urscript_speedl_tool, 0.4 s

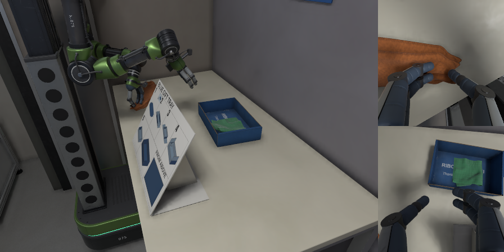R -12 423 1045, 47 87 15, 45 -9 -89, 42, tips 0 -30 145, 12 29 147, -12 29 146. L -309 597 1204, 1 100 -2, -44 -1 -90, 26, tips 0 22 145, 12 -21 147, -12 -21 147. Base. Camera 625, -2 53 85, 100 4 0

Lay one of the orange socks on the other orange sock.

speedl(in_tool([0.000, 0.000, 0.000, 0.00, 0.00, 0.00]), a=5) # right
rq_move(168) # right
set_thumb([0.000, 0.000, 0.000]) # right
set_index([0.000, 0.000, 0.000]) # right
set_middle([0.000, 0.000, 0.000]) # right
speedl(in_tool([0.000, 0.000, 0.006, 0.00, 0.00, 0.00]), a=5) # left
rq_move(203) # left
set_thumb([0.000, 0.000, 0.000]) # left
set_index([0.000, 0.000, 0.000]) # left
set_middle([0.000, 0.000, 0.000]) # left
set_base([0.000, 0.000, 0.000])
